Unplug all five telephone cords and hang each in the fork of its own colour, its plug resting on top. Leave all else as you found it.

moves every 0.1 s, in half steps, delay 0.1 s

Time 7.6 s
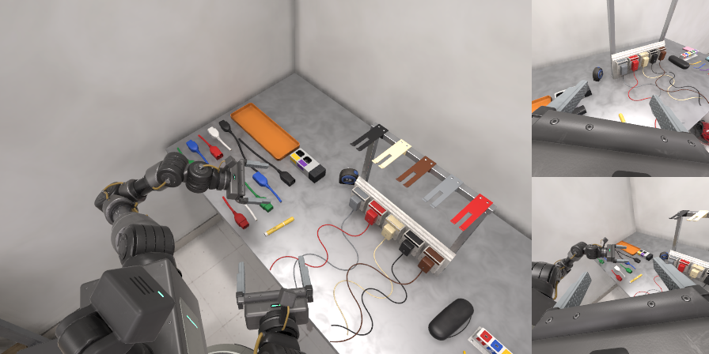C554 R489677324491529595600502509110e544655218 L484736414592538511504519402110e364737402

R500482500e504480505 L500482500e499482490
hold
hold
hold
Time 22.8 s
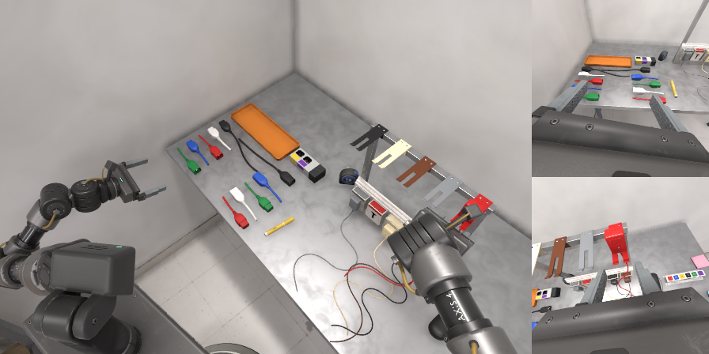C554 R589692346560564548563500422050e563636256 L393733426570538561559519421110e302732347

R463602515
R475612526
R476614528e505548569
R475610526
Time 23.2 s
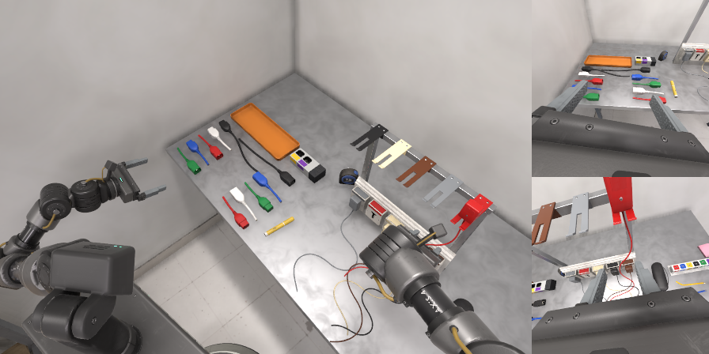C554 R580711347560564548562500422050e565642265 L393733426570538561559519421110e302732347

R472610526
R473610528
R475608526498500501500
R478600524e492560556
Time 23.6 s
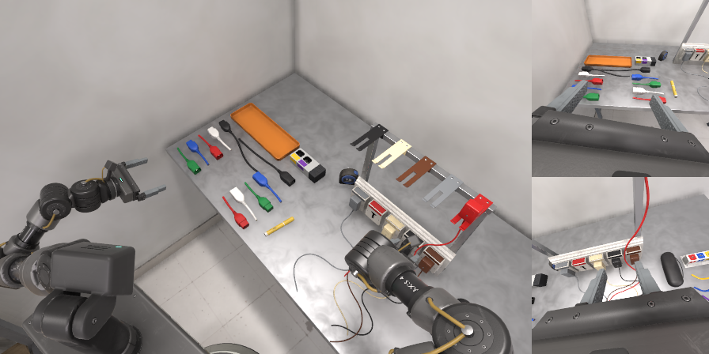C554 R575734353560565547562500422050e565655279 L393733426570538561559519421110e302732348

R481586521
R484562516
R488544510501500502500
R495520504
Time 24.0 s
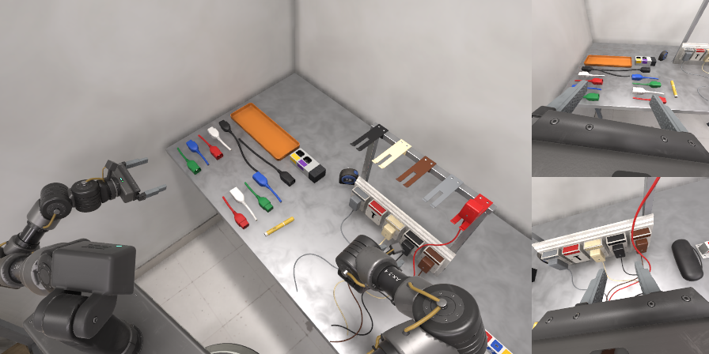C554 R571752357560565547562499422050e563666290 L393733426570538561559519421110e302732347

hold
R500500500
hold
hold
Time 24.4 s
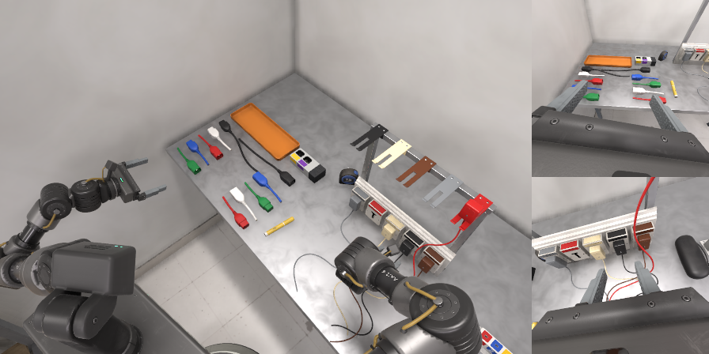C554 R570755358559565547562500422050e563669290 L393733426570538561559519421110e302732347

R508508506
R521522516e512536487
R539542527e515554487
R552558537
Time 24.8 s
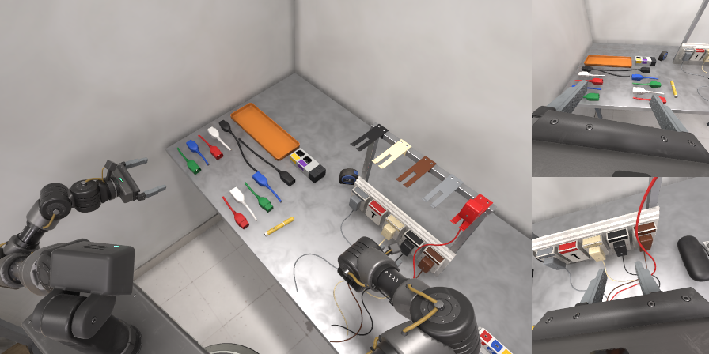C554 R573758360559565547562500422050e564671290 L393733426570538561559519421110e302732347

R560566546
R560566549e500562506
R552558543e498562504
R541546531e491544511
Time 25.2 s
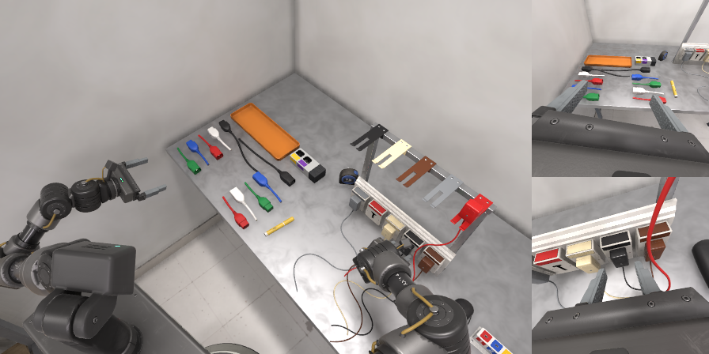C554 R585771370559566547562500421050e565683290 L393733426570538561559519421110e302732347

R532534523e490528513
R524526519
R514520514
hold
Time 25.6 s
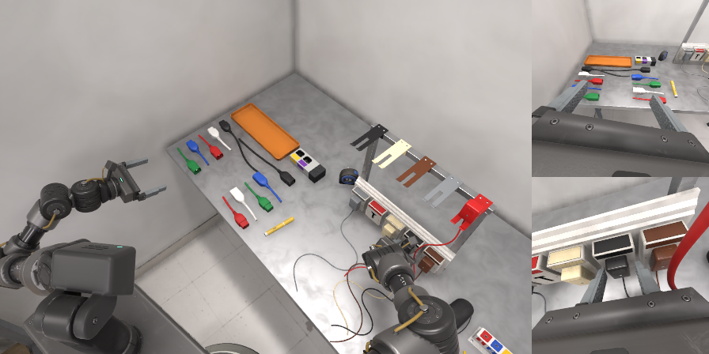C554 R591778374559566547562500422050e563691292 L393733426570538561559519421110e302732348

hold
hold
hold
hold
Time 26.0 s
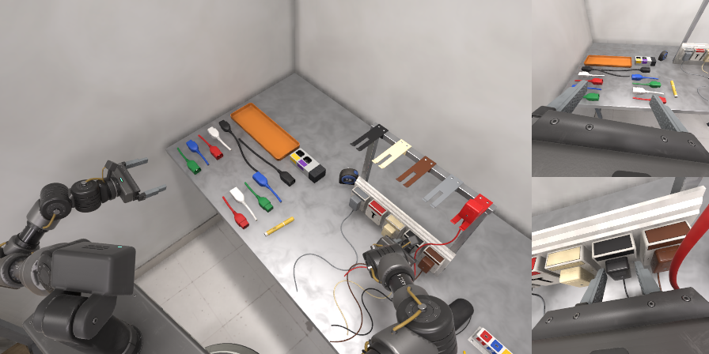C554 R591778375559565547562500422050e562692293 L393733426570538561559519421110e302732348

hold
hold
hold
R500500500500500500460
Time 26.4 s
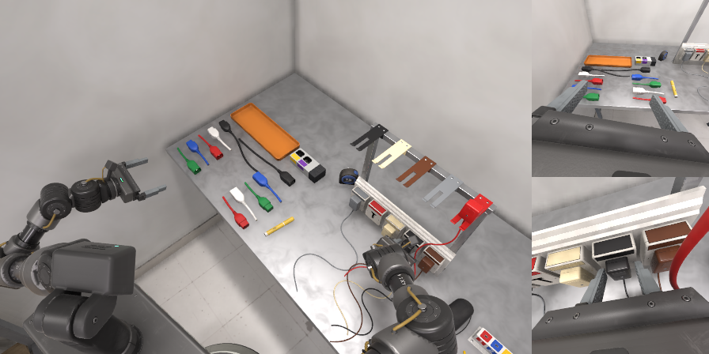C554 R591778375559565547562500422050e562692293 L393733426570538561559519421110e302732348

R500500500500500500460
R500500500500500500460
R502500499500500500465
R497500497
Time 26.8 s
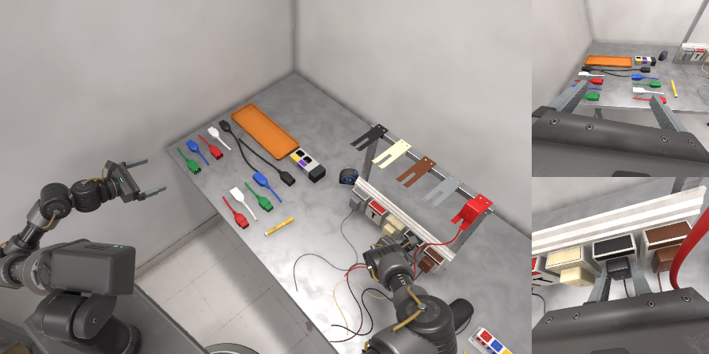C554 R591778375559565547562500422034e562692293 L393733426570538561559519421110e302732348

R486500486
R467500473
R450498459
R440488451
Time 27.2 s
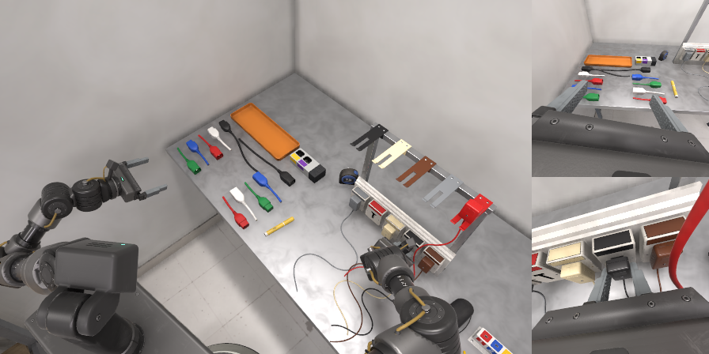C554 R588779373560565548562500422034e563691292 L394733426570538561559519421110e302732347

R443464454
R442442460
R443424467e507454496
R442412478e493444516
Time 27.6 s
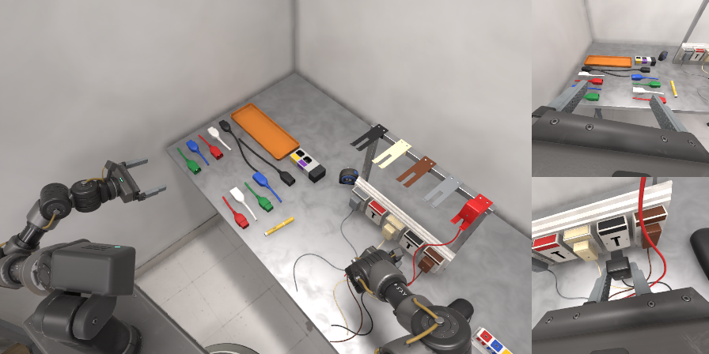C554 R576770363559565548563501422034e566688287 L393733426570538561559519421110e302732347

R446404498
R449404520
R454406541e452410564
R458410556e437390568
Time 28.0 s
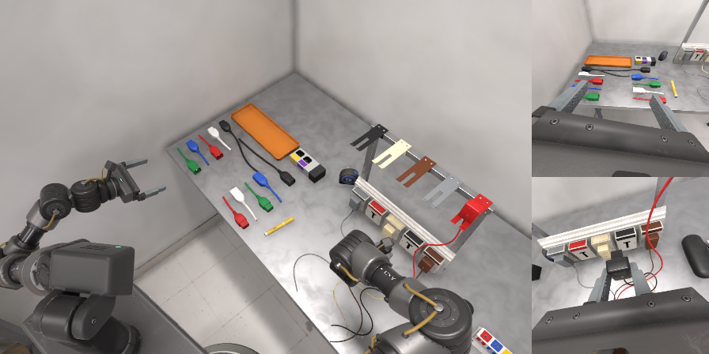C554 R565751363559565548563501422034e564676291 L393733426570538561559519421110e302732347

R462410561e435400560
R461412559e435412547
R462410561e438424539
R464412559e440434532
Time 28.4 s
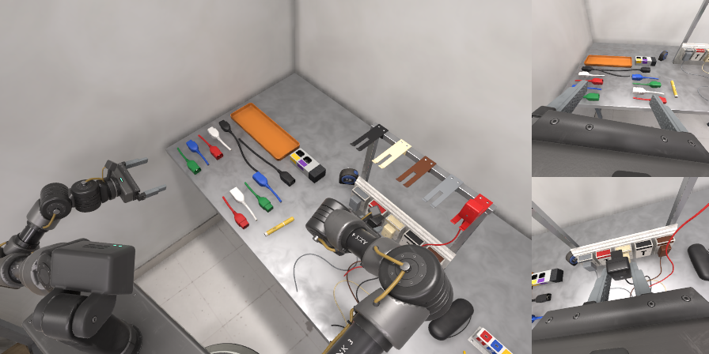C554 R557733376559565547562500422034e551656303 L393733426570538561559519421110e302732347

R464414559e435432528
R462414561e434440527
R461412562e437450524
R461414559
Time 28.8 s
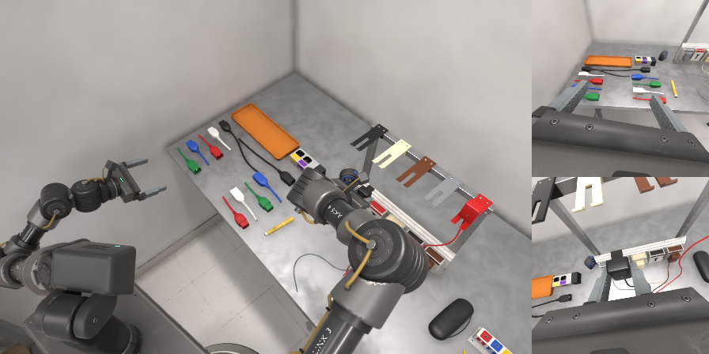C554 R550715388559566547562500422034e538643310 L393733426570538561559519421110e302732347

R464414559
R467416557
R468424553
R472434547
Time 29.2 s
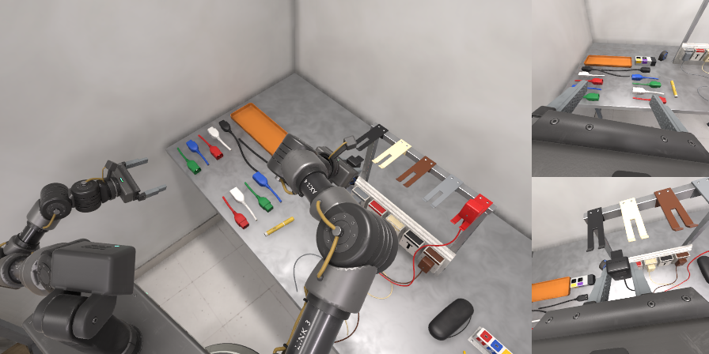C554 R542698401559566547562500422034e525636314 L393733426570538561559519421110e302732347

R479450534
R485466523
R493482511
hold
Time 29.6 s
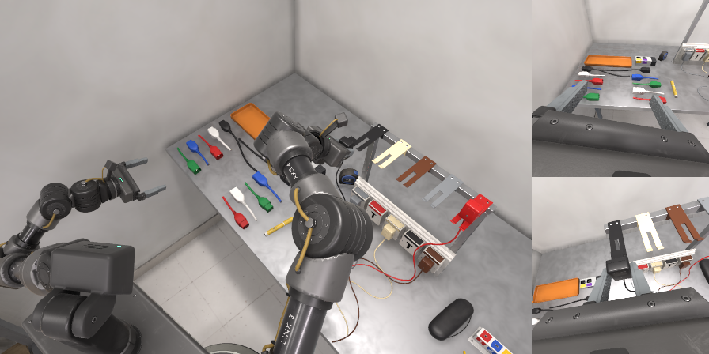C554 R538689407559566547562500422034e516633318 L393733426570538561559519421110e302732347

hold
hold
hold
hold
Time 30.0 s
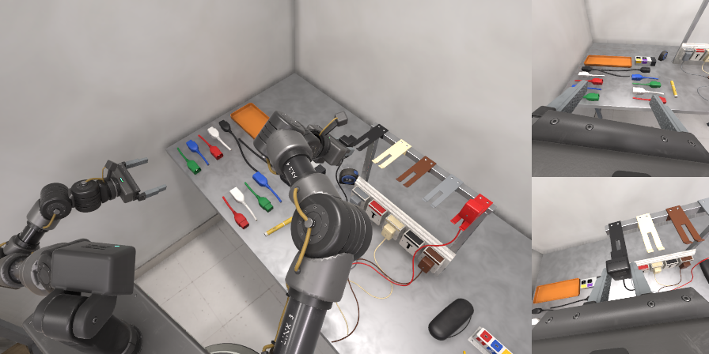C554 R538688407559565547562500422034e515633318 L393733426570538561559519421110e302732347

R502500499
hold
hold
R500500500
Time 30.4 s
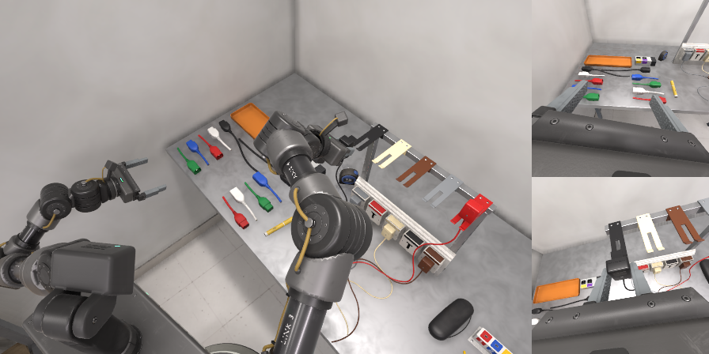C554 R538688407559565547562500422034e516633318 L393733426570538561559519421110e302732347

hold
hold
hold
R516498510
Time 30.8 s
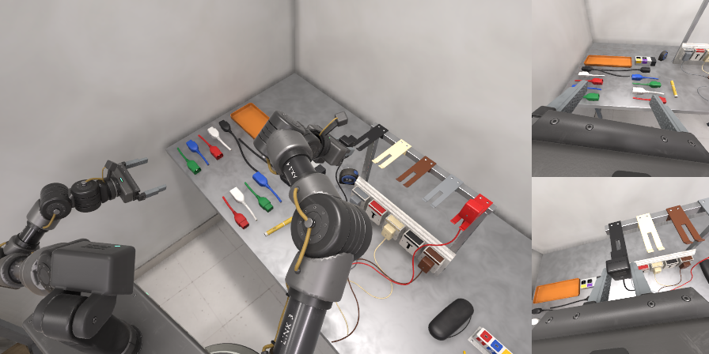C554 R538688407559565547562500422034e516633318 L393733426570538561559519421110e302732347

R530498520
R539500527
R540500532
R539500530
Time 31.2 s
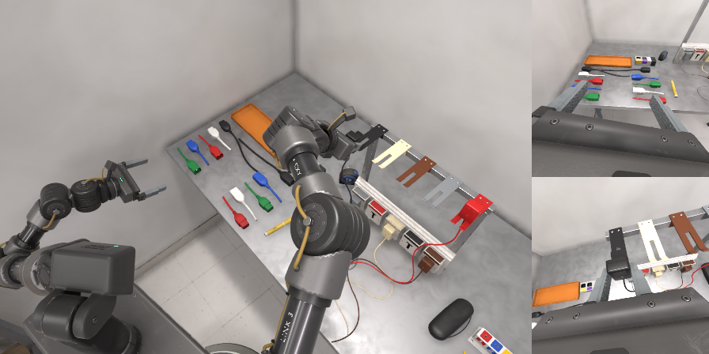C554 R544688412559566547562500422034e515636320 L393733426570538561559519421110e302732347

R537500529
R535502526
R531506524
R520512515
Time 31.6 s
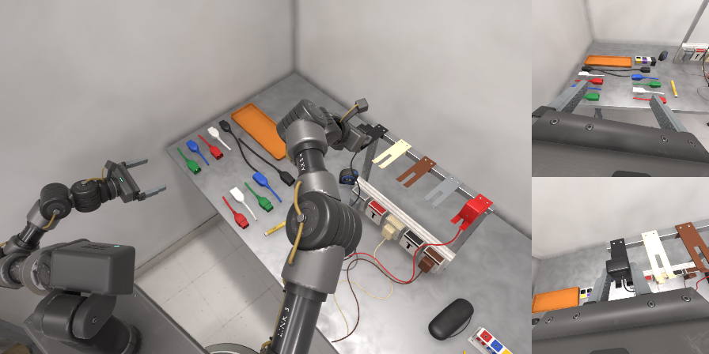C554 R551689418559566547562500422034e513641324 L393733426570538561559519421110e302732347

R509516508
R504510502
hold
hold
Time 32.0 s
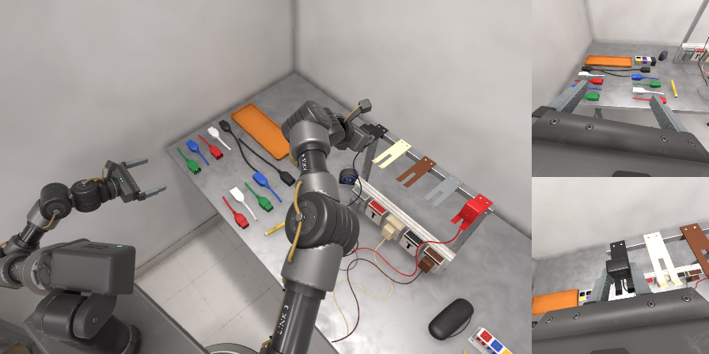C554 R553691419559565547562500422034e513644326 L393733426570538561559519421110e302732347

hold
hold
hold
hold
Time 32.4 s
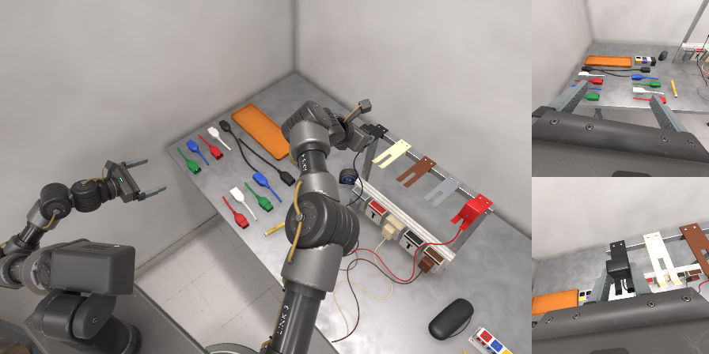C554 R553691419559565547562500422034e513644326 L393733426570538561559519421110e302732347

hold
hold
hold
hold
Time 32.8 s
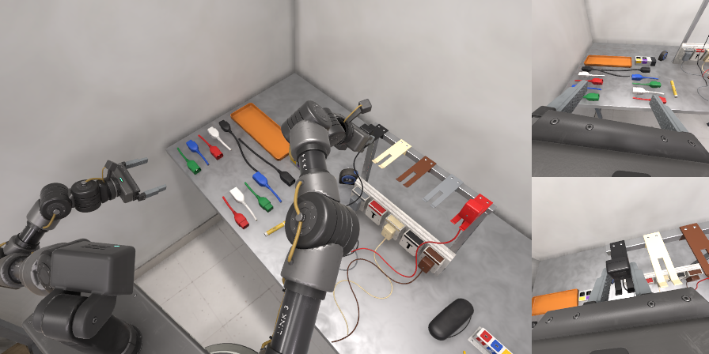C554 R553691419559565547562500422034e513644326 L393733426570538561559519421110e302732347

R500500500500500500516
hold
hold
hold
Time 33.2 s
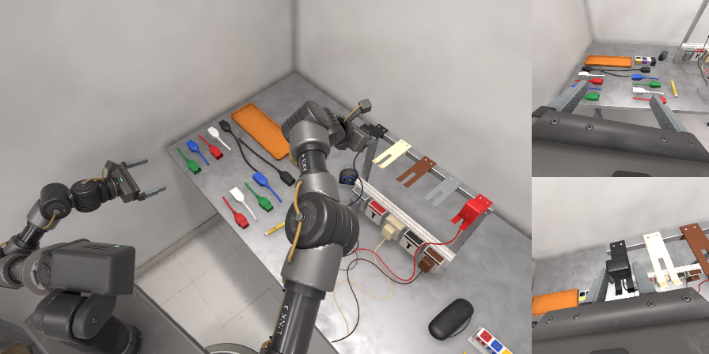C554 R553691419559565547562500422049e513644326 L393733426570538561559519421110e302732347

R496500495
R481500484
R464498470
R447494456
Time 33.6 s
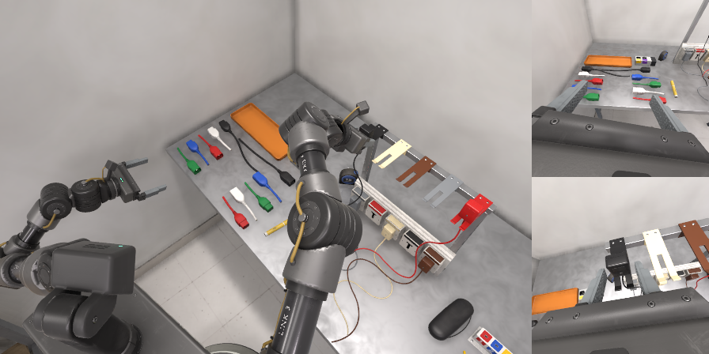C554 R551692417559565547562500422050e514643325 L393733426570538561559519421110e302732347

R437498443e511454470
R440516435
R457540434e517472473
R491570440e527492480
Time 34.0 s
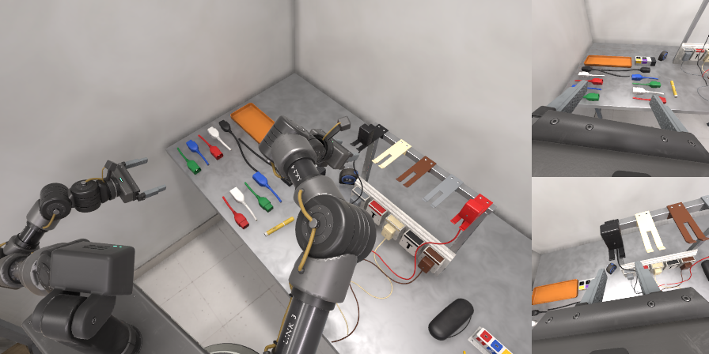C554 R539693406559565548563500422050e518635318 L393733426570538561559519421110e302732347

R523590447
R537602451
R541602452
R540600454499500498500
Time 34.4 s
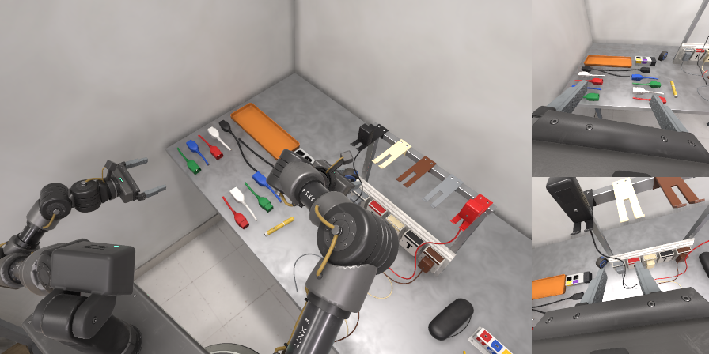C554 R543711395559565548562500422050e526637315 L393733426570538561559519421110e302732347

R537598453
R537598453
R538600455
R538600455
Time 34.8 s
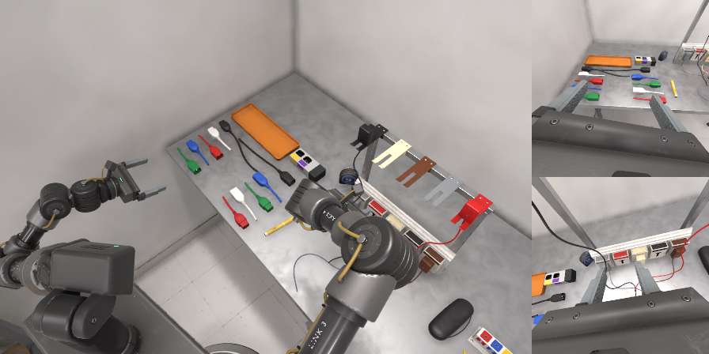C554 R551732385560565547562499422050e536648314 L393733426570538561559519421110e302732347

R541600455e556578479
R543598464502500499500e562596471
R549598477e557600468
R557592502e545598470
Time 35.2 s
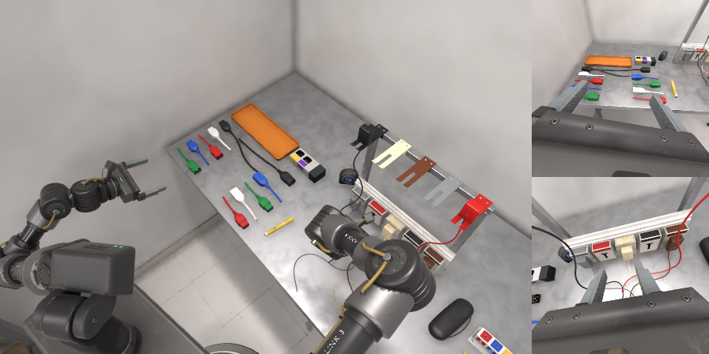C554 R559752378560564547562499422050e548664310 L393733426570538561559519421110e302732347

R563588523
R565576540e514576488
R559562545e505566496
R548548538
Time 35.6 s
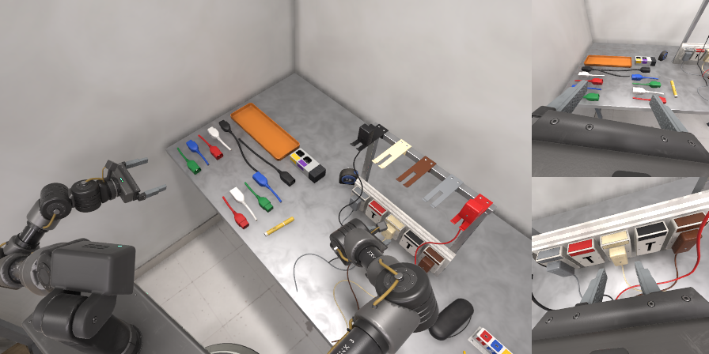C554 R572770383560564547562499421050e554683306 L393733426570538561559519421110e302732347

R536536530
R526524525
R518520519
R509510511e497518500
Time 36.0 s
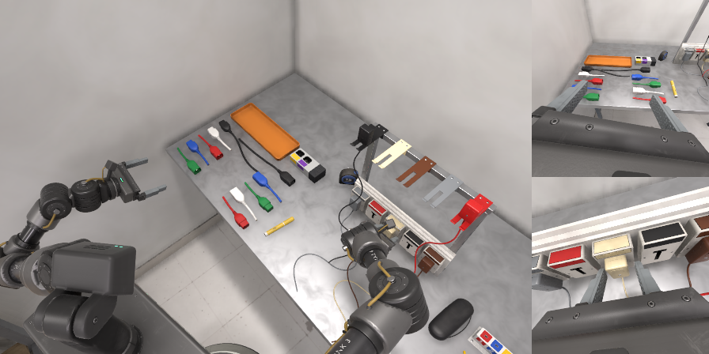C554 R579778388560564547562499422050e552691307 L393733426570538561559519421110e301732348

R504502505
hold
hold
hold
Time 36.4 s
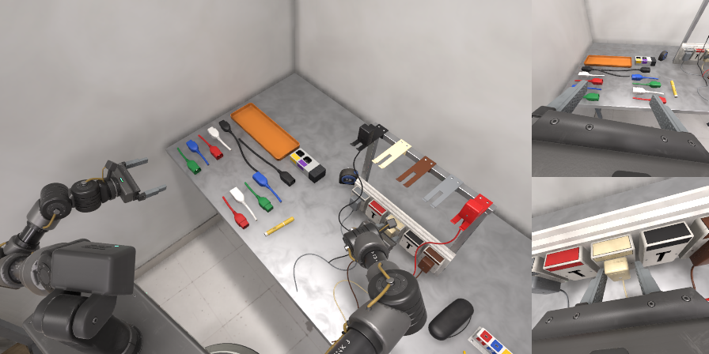C554 R580778389560564548562500422050e552694307 L393733426570538561559519421110e302732347

hold
R500500500500500500460
R500500500500500500460
R500500500500500500460
R500498500500500500462
hold
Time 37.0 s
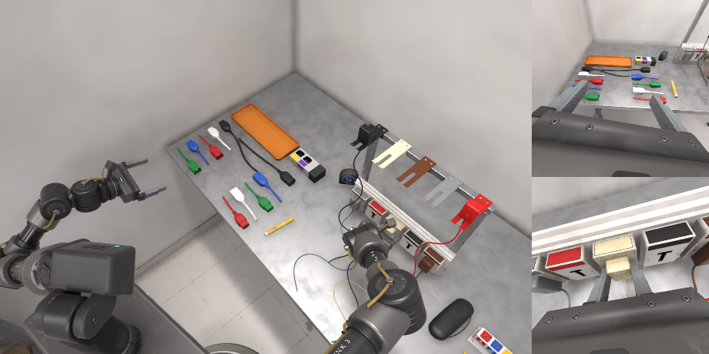C554 R580778390560564548562500422034e552694307 L393733426570538561559519421110e302732347

hold
R498498494
R484498484
R467498470
R447494456
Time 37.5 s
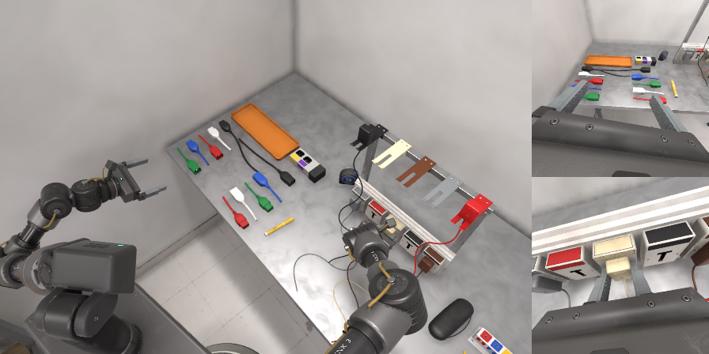C554 R580778389560564548562500422034e552693307 L393733426570538561559519421110e302732347

R438484448
R440460451
R441438455e511462491
R446416464e503448500
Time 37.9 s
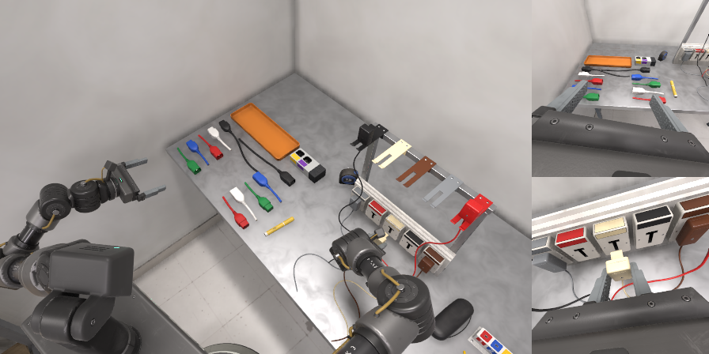C554 R569775380560564548563500422034e555691303 L393733426570537561559519421110e302732347

R450402474e493442511
R457390489e480418522
R468388506e465390530
R480384520e454366526
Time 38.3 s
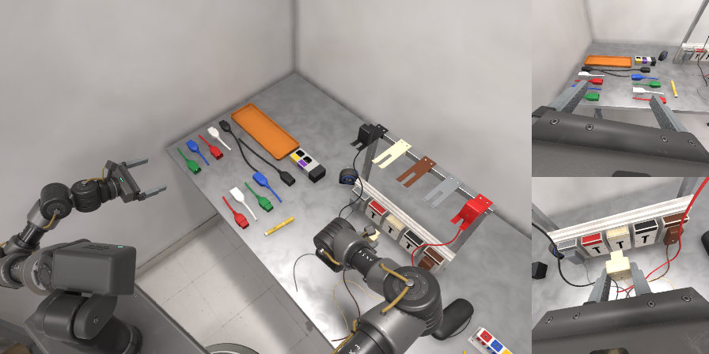C554 R559756374560564548563500422034e555678304 L393733426570538561559519421110e301732348

R486388527e455380515
R487386532e460396502
R489388530e458402496
R489388530e460412492
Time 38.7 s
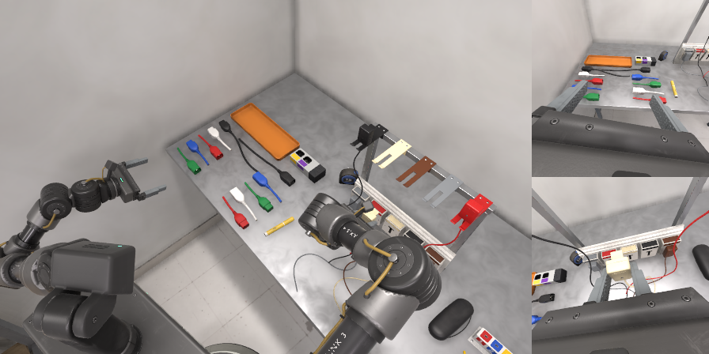C554 R555732379560564548562500422034e546654308 L393733426570538561559519421110e302732347

R489386533e464426491
R489388533e468440490
R490392532e457434489
R492400528e453434490
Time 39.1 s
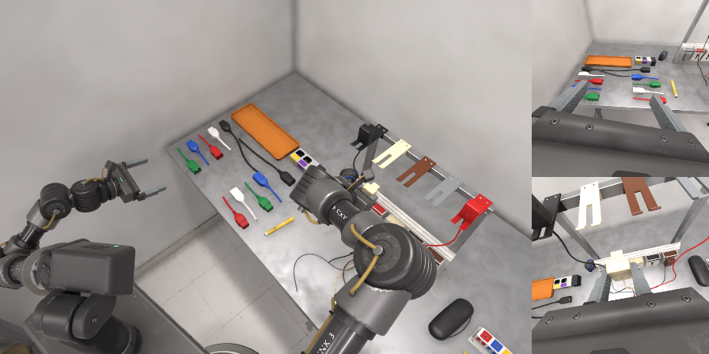C554 R553709386560564548562500422034e538638306 L393733426570538561559519421110e302732347

R491410523e460448492
R493434516e472468495
R496456514
R501478507
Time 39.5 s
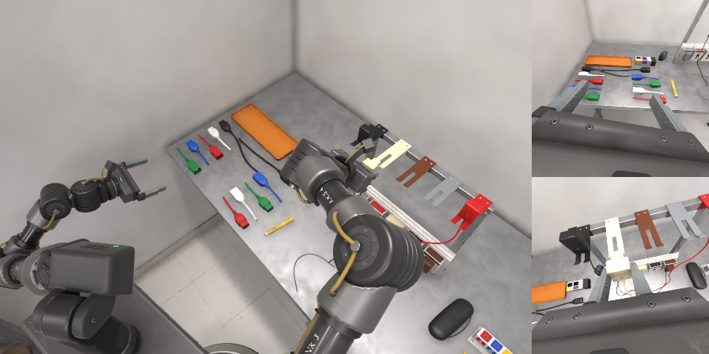C554 R551691391560564548562500422034e530628305 L393733426570538561559519421110e302732347

hold
hold
hold
hold
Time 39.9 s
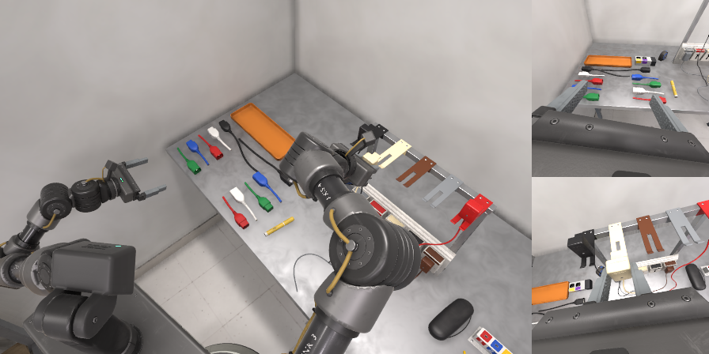C554 R551688392560564548562500422034e529626304 L393733426570538561559519421110e302732347

hold
R500500500
hold
hold
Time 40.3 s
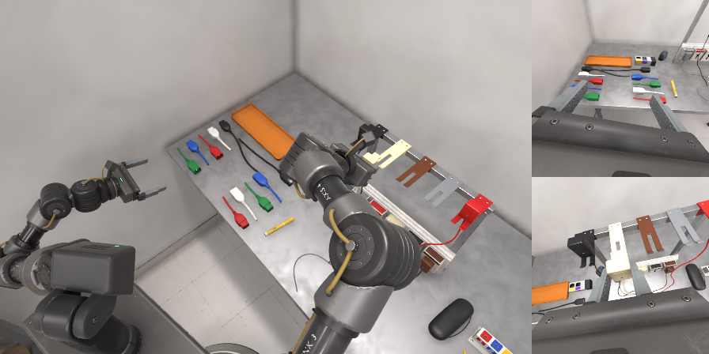C554 R551688392560564548562500422034e529627304 L393733426570538561559519421110e302732347

hold
hold
R515500511
R529500522
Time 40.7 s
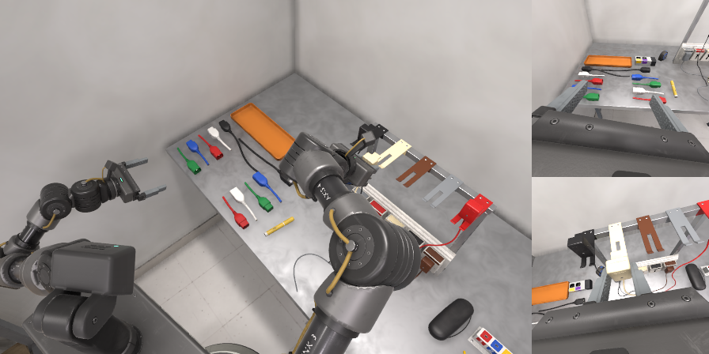C554 R551688392560564548562500422034e529627304 L393733426570538561559519421110e302732347

R539500527501500502500
R540502529
R540500529
R536500527
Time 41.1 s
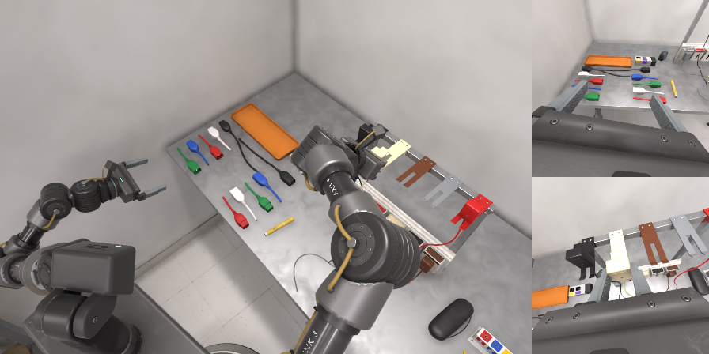C554 R558688397560565548562500422034e530630307 L393733426570538561559519421110e301732347

R533502527
R529506525
R520512517
R509514505
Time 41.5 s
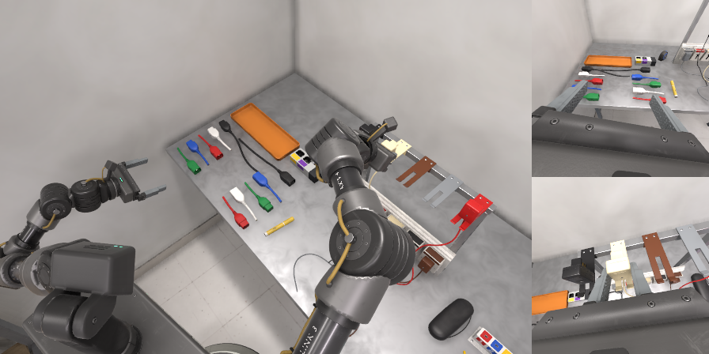C554 R565689403560565548562500422034e530634310 L393733426570538561559519421110e301732347

R503512500
hold
hold
hold
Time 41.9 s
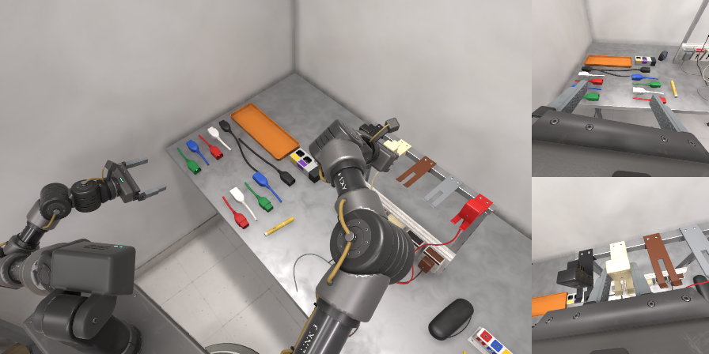C554 R566691404560564548562500422034e531636311 L393733426570538561559519421110e302732347

hold
hold
R500500500500500500516
hold
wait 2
